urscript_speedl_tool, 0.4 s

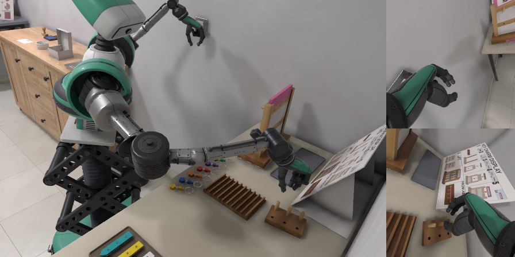R 342 619 695, 5 99 -9, 89 0 46, 22, tips 15 28 124, 23 65 125, 6 65 125, -10 41 66, -22 39 59. L 35 407 1512, 7 100 -1, -99 7 -10, 21, tips 15 -29 124, 24 -65 125, 7 -65 125, -10 -40 66, -22 -39 59. Base. Camera 738, 3 52 85, 100 -6 0

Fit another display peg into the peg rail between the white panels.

speedl(in_tool([-0.050, 0.001, 0.075, 0.00, 0.22, 0.13]), a=5) # right
rq_move(195) # right
set_thumb([0.000, 0.000, 0.000]) # right
set_index([0.000, 0.000, 0.000]) # right
set_middle([0.000, 0.000, 0.000]) # right
set_ring([0.000, 0.000, 0.000]) # right
set_little([0.000, 0.000, 0.000]) # right
speedl(in_tool([0.000, 0.000, 0.000, 0.00, 0.00, 0.00]), a=5) # left
rq_move(200) # left
set_thumb([0.000, 0.000, 0.000]) # left
set_index([0.000, 0.000, 0.000]) # left
set_middle([0.000, 0.000, 0.000]) # left
set_ring([0.000, 0.000, 0.000]) # left
set_little([0.000, 0.000, 0.000]) # left
set_base([0.000, 0.000, 0.000])
